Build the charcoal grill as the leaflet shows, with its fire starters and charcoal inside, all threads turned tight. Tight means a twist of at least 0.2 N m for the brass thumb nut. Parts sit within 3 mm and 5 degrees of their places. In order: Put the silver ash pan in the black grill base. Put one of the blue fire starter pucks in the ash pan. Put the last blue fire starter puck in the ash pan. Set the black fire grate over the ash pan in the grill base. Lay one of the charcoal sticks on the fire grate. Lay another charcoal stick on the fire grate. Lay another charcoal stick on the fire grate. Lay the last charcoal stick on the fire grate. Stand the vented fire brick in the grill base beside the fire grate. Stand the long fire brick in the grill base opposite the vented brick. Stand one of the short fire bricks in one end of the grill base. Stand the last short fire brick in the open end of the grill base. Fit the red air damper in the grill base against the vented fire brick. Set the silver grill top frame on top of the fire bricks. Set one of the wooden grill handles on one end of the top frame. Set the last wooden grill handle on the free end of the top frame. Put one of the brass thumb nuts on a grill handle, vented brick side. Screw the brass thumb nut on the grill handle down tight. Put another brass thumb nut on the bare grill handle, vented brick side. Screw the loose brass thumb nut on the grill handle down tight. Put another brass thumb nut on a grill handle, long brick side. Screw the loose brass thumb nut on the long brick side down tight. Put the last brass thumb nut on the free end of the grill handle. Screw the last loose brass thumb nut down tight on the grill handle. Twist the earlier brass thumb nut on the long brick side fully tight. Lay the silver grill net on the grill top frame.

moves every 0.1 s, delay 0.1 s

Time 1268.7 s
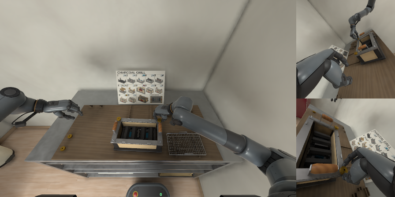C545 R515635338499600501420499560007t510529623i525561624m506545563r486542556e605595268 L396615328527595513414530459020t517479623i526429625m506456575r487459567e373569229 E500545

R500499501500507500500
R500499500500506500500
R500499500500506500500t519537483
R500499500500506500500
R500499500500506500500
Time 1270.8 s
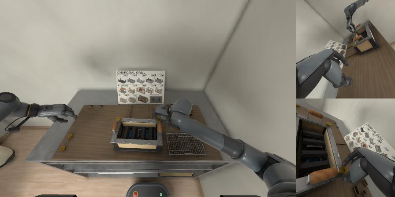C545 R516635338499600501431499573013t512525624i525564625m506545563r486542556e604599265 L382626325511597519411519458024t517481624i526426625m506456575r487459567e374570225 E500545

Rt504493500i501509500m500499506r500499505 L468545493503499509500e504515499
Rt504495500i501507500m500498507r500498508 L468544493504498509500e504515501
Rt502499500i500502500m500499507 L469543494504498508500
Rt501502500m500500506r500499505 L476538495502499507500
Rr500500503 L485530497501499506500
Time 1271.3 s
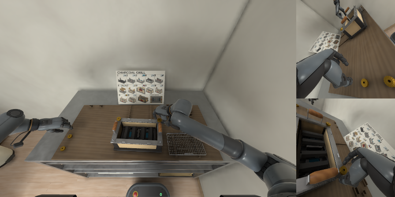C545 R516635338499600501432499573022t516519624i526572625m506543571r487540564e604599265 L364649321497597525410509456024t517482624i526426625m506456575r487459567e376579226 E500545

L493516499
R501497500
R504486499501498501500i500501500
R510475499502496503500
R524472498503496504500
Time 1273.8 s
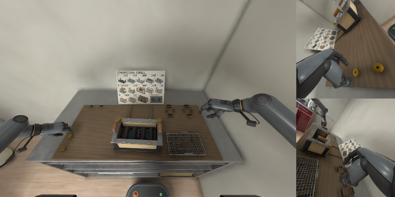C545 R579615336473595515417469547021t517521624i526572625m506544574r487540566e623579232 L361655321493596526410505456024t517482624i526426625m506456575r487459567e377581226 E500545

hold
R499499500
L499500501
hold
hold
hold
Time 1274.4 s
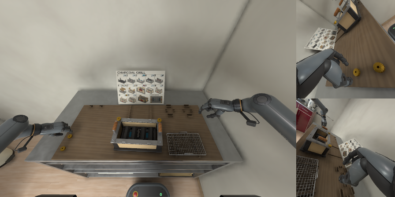C545 R579615336473595515417469547021t517521624i526572625m506544574r487540566e623578232 L361655321493596526410505456024t517482624i526426625m506456575r487459567e377581226 E500545

hold
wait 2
L501508499
L502516499
L502519499
L501518500
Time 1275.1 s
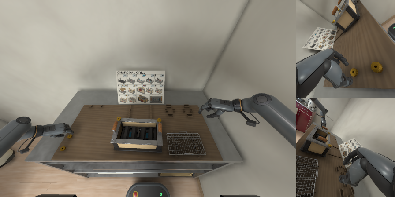C545 R579615336473595515417469547021t517521624i526572625m506544574r487540566e623578232 L362661321493596526410505456024t517482624i526426625m506456575r487459567e378584227 E500545

L500513500
L500508500499500501500
L500503500
hold
hold
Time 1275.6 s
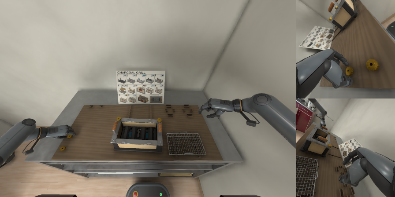C545 R579615336473595515417469547021t517521624i526572625m506544574r487540566e623578232 L362665321492596526410504456024t517482624i526426625m506456575r487459567e379586229 E500545

Lt500494500i499507500
hold
Lt500494500i499507500
Lt500495500i499507500
Lt500495500i499507500
Lt500495500i499507500
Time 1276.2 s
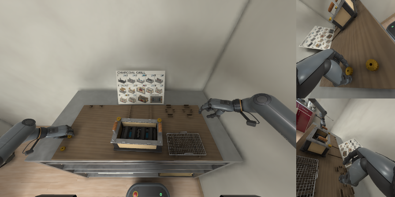C545 R579615336473595515417469547021t517521624i526572625m506544574r487540566e623578232 L362665321492596526410504456012t517474624i525435626m506456575r487459567e379586229 E500545

Lt501497499i500505498
Lt501493498i499508497m500500498r500500498
Lt502488497i499511496m500500497r500500497
Lt502488497
Lt502487497i499511496m500500497r500500497
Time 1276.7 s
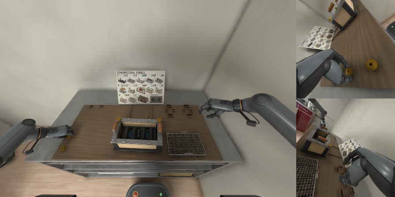C545 R579615336473595515417469547021t517521624i526572625m506544574r487540566e624578232 L362665321492596526410504456010t516474624i525437625m506456572r487459564e379586229 E500545

Lm500500497r500500497
Lt503489497m500500497
Lm500500497r500500497
hold
L500493500m500500497r500499497
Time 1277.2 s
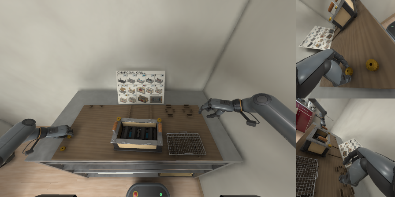C545 R579615336473595515417469547021t517521624i526572625m506544574r487540566e623578232 L362665321492596526410504456010t516473623i525438625m506456568r487459560e379586229 E500545

L500482500e494488495
L500471500m500500497r500499498e492482492
L500464499e493481490
L500462499e494480490
L500461500m500499499r500499499e494479492
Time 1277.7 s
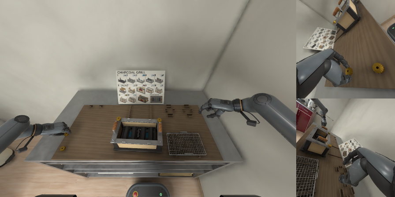C545 R579615336473595515417469547021t517521624i526572625m506544574r487540566e623578232 L362652321492596526410504456010t516473623i525438625m506456564r487458557e376577224 E500545

L500462500e494480494
L499462500e495481494
L502460500500502499500e496481495
L506456500499505499500
L518461500498507499500
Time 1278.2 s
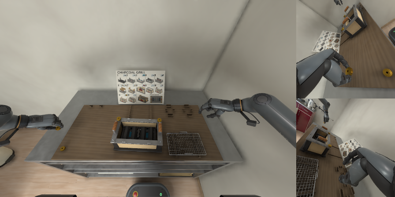C545 R579615336473595515417469547021t517521624i526572625m506544574r487540566e624578232 L362630321493596526409505458011t516473623i525438625m506455563r486457557e373566221 E500545

L534471500497509499500
L547482500497510499500e498488501
L553491500497510499500e499491500
L555496499498509499500e499493503
L554497499498508499500e499494505
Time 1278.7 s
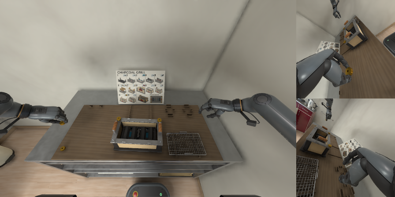C545 R579615336473595515417469547021t517521624i526572625m506544574r487540566e623578232 L384620321498598522404504473011t516473623i525438625m506455563r486457557e372561221 E500545

L554497499497508499500e498492509
L555496500498509499500e498491514
L555497500498509499500e498490517
L555496500498509498500
L555496500497509498500
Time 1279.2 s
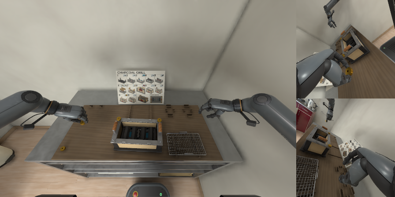C545 R579615336473595515417469547021t517521624i526572625m506544574r487540566e623578232 L413618321502598517401504489011t516473623i525438625m506455563r486457557e371556230 E500545

L555496500497509499500
L555496500498509499500
L555497499498509498500
L555497498498508498500
L555496497499508499500
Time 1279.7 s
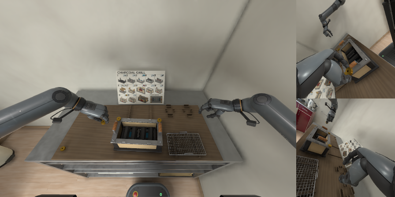C545 R579615336473595515417469547021t517521624i526572625m506544574r487540566e623578232 L443616321506599511400506505011t516473623i525438625m506455563r486457557e373564246 E500545

L555496496499509499500
L555497495500508498500
L555497494500508498500
L555496493500508498500e522519536
L554496492500508498500
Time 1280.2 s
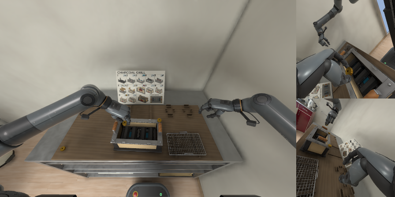C545 R579615336473595515417469547021t517521624i526572625m506544574r487540566e623578232 L473615319510599509402508520011t516473623i525438625m506455563r486457557e382577265 E500545

L554497491500508498500t504488498
L553497487502507498500
L551497481504504499500
L548500475506502499500
L544506471508501499500
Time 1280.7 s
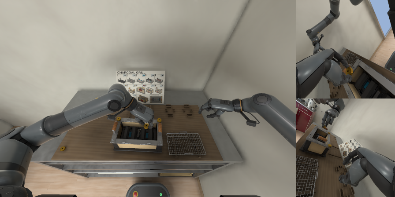C545 R579615336473595515417469547021t517521624i526572625m506544574r487540566e623578232 L501613313512599511405508531011t517474624i525438625m506455563r486457557e397585280 E500545

L534519474508500499500
L521534483508500498500
L509539491505500499500
L502532497
L499520500501499499500
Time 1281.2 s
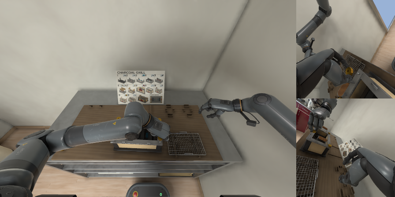C545 R579615336473595515417469547021t517521624i526572625m506544574r487540566e623578232 L515627304513597522406505532011t517474624i525437625m506455563r486457557e402594279 E500545

L499508500
hold
hold
hold
hold
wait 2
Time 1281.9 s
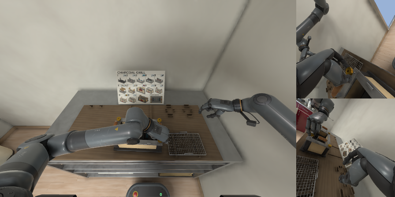C545 R579615336473595515417469547021t517521624i526572625m506544574r487540566e623578232 L514631304514596523405506532011t517474624i525437625m506455563r486457557e402595277 E500545

hold
L501501500500500502500
L502503501501500504500
L503504501501500504500
L502505500
L500505500
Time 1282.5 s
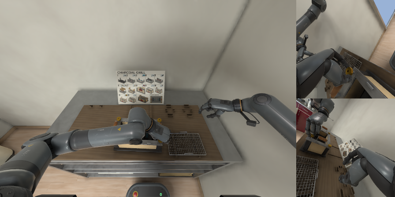C545 R579615336473595515417469547021t517521624i526572625m506544574r487540566e623578232 L515632304509597524405501532011t517474624i525437625m506455563r486457557e404595279 E500545

L499505499
L499505499t502488497i499511497
L500506500
L500505500
L500500500
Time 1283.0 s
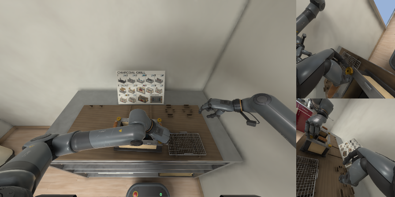C545 R579615336473595515417469547021t517521624i526572625m506544574r487540566e623578232 L515634304509597524405501532011t517474624i525438625m506455563r486457557e404596278 E500545

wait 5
Lt501489497i499510497
Lt501495499i500505499
Lt500501500i500499500
hold
Lt500502500i500498500
Lt500502500i500498500
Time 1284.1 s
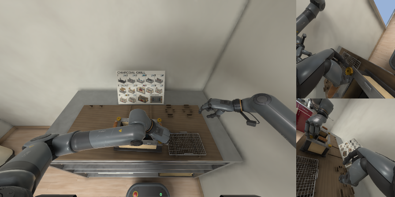C545 R579615336473595515417469547021t517521624i526572625m506544574r487540566e623578232 L515634304509597524405501532015t516476624i525435625m506455563r486457557e404596278 E500545

Lt500504500i500496500
Li500494500m500501505r500502504
Lt500501500i500496500m500500506r500501505
Lm500500506r500501505
Lm500500506r500501506
L499501501500500498500m500500505
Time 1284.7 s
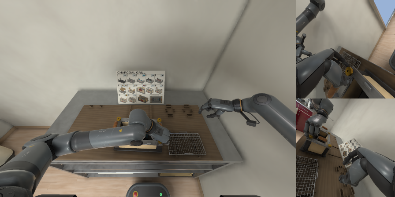C545 R579615336473595515417469547021t517521624i526572625m506544574r487540566e623578232 L515634304510597524405502532019t516478624i526430625m506456572r487459564e404596278 E500545

L498502503500500496500m500500504r500501504
L501502507m500500502
L506501512500500498500
L502500516
L491500517
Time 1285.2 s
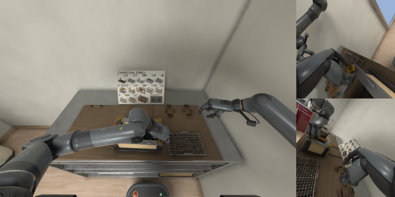C545 R579615336473595515417469547021t517521624i526572625m506544574r487540566e623578232 L516635309514596524405505532019t516478624i526430625m506456575r487460567e404596279 E500545

L487499505
L487500488
L487500479
L485501477i500503499
L496501476i499510498
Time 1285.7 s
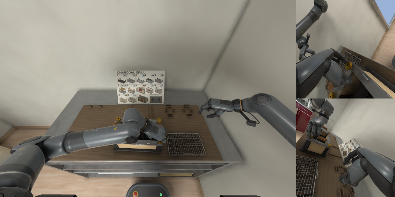C545 R579615336473595515417469547021t517521624i526572625m506544574r487540566e623578232 L509635304514596524405506531024t516478624i527420626m506456575r487460567e397594273 E500545

L516501476i499513498
L525500490
L520500510i500501500
L516500520t500499500i500498501
L517500521
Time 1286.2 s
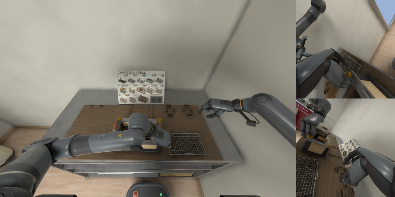C545 R579615336473595515417469547021t517521624i526572625m506544574r487540566e624578232 L518635303513596524405505531025t518485624i525432625m506456575r487460567e406598278 E500545

R501500500 L503500521t499490499
L480500522t500491499
L472500510500500500500t500497500
L478499494t496505501
R498500501 L485500482t499504500
